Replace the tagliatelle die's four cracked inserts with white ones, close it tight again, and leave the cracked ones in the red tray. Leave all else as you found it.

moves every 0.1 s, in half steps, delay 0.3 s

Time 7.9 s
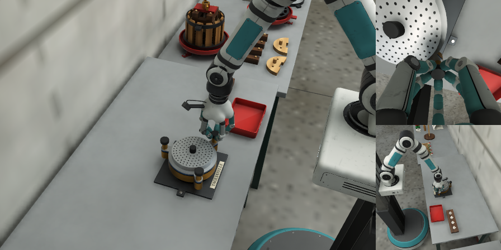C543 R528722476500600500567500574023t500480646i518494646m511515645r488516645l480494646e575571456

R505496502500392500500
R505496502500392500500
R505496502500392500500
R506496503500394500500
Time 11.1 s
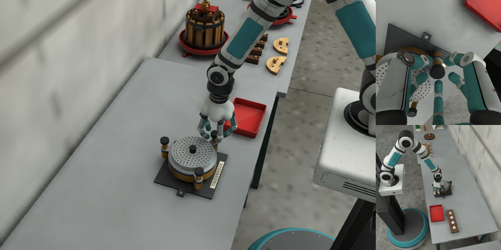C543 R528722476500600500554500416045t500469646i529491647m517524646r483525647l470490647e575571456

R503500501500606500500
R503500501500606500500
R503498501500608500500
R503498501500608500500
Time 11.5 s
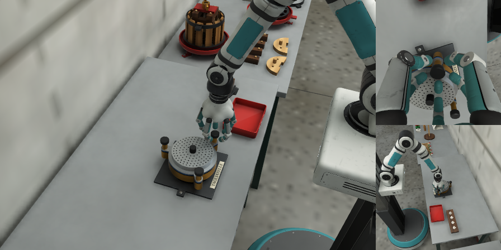C543 R528722475500600500479500402045t500469647i529491647m518525646r482525646l470490647e575571456

R503498501500606500500
R503498501500606500500
R501498502501606502500
R503498501501606502500
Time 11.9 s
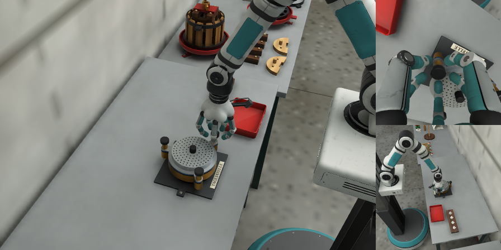C543 R528722475500600500415500447045t500469647i529491647m518525646r482525646l470490647e575571456

R503498501500606500500
R503500501500606500500
R503500501500606500500
R503498501498606501500
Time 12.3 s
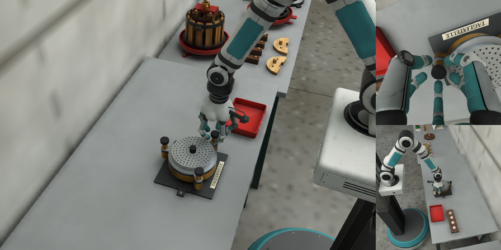C543 R528722475500600501403500523045t500469647i529491647m518525646r482525646l470490647e575571456

R503498501498606501500
R503498501500606500500
R503498501500608500500
R501498502500608500500
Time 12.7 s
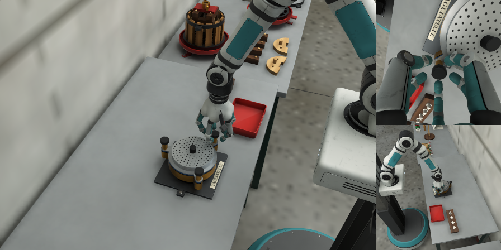C543 R528722475500600500448500585045t500469647i529491647m518525646r482525646l470490647e575571456

R503498501500606500500
R503500501500606500500
R503500501500606500500i499500500l501500500
R503498501500606500500t500504500i496501500m498497500r502497500l504501500
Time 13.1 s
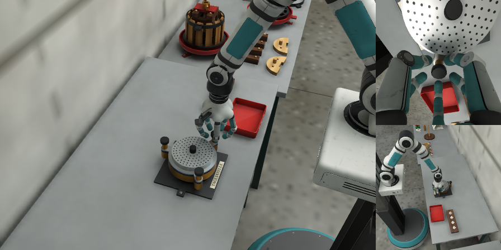C543 R528722476500600500524500597045t500469647i529491647m518525646r482525646l470490647e575571456

R502498499500606500500t500507500i493502500m496494500r504494500l508502500
R502498499500606500500t500510500i490503500m494492500r506492500l510503500
R503498501502606499500t500505500i495502500m497496500r503496500l506502500
R503498501502586499500t500505500i495502500m497496500r503496500l505502500
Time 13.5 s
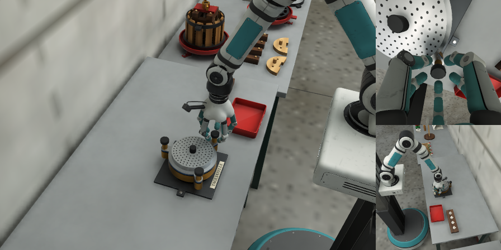C543 R528722476500600499586500551042t500471647i527491647m517524646r483523647l472491647e575571457

R503498501500544500500t500504498i495502497m497496498r503496498l506502497
R503498501500492500500t500512494i484505491m491487492r509487492l516505491
R503498501500438500500t500518489i475509483m485480484r515479484l525507483
R503498501501406502500t500517490i477507485m487481486r514482486l523507485
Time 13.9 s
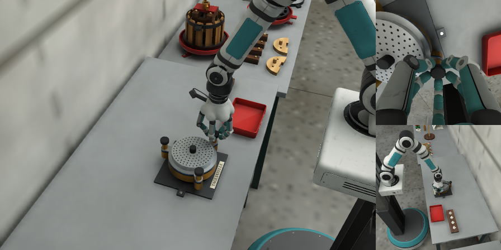C543 R528722475501600500599499486028t500478647i521493647m513518647r487518647l479493647e575571456

R503496501499394503500t500514492i480506487m489484488r512485488l520506487
R503496501500394500500t500516491i477507485m488481486r514482486l523508485
R503496501500394500500t500518489i474508483m486479484r515480484l526509483
R503496501500394500500
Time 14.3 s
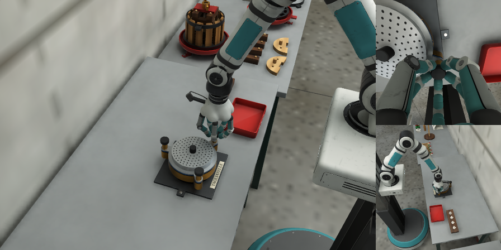C543 R528722475500600500594500533024t500480646i519494646m511516645r488515645l481494646e575571456

R503496501500394500500
R503496501500394500500l526508482
R504496500500392500500
R504496500500392500500
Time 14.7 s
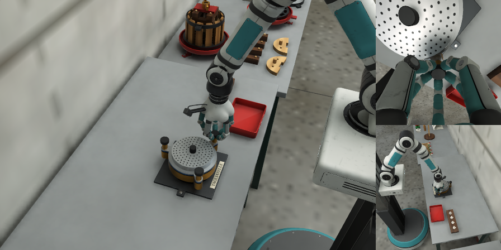C543 R528722476500600500543500590023t500480645i519494646m511516645r489515645l481494646e575571456

R504496500500394500500
R504496500500394500500i473507482m486478483r516480483
R504496500499394498500
R504496500499394498500
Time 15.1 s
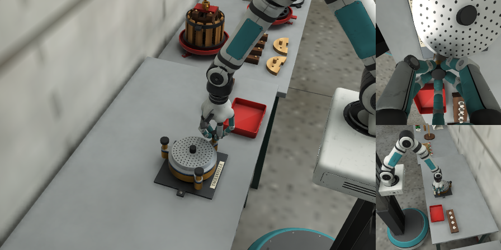C543 R528722476500600501465499594023t500480645i519494646m511516645r489516645l482494646e575571456

R504496500500394500500
R504496500500394500500
R504496500500394500500
R504496500500394500500
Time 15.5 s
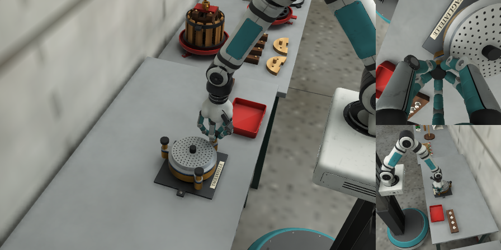C543 R528722476500600500409500542023t500480645i519494646m511516645r489516645l481494646e575571456

R504496500500394500500
R504496500500392500500
R505496502500392500500
R505496502500394500500
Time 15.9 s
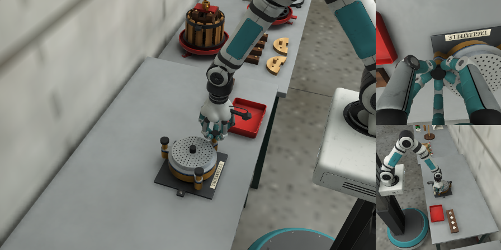C543 R528722475499600500406499465023t500480645i519494646m511516645r489516645l481494646e575571456

R505496502502394499500
R505496502502394499500
R505496502500394500500
R505496502500394500500
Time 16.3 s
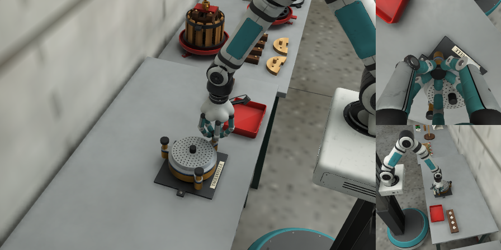C543 R528722475499600500459500409023t500480645i519494646m511516645r489516645l481494646e575571456

R505496502500394500500t500513493i481505489m490484490r512485490l519506489
R505496502500394500500t500504498i494501497m497495497r504495497l506502497
R504496503500400500500t500499500i501500500m500501500r500501500l500501500
R504496503500436500500l500500499
